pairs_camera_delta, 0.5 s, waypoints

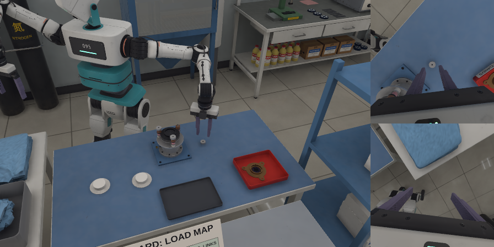R -876 -153 1515, 0 77 63, -94 -22 27, 128. L 92 47 1507, 0 77 64, 96 17 -21, 44. Base. Camera 1068, 0 -77 -63

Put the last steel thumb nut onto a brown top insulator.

R: position x=+0 y=+0 z=-1 | L: position x=+0 y=+38 z=+33 rotation rx=+0.0 ry=-11.2 rz=-9.3 | base forward=+0 left=+0 turn_left=+0.0
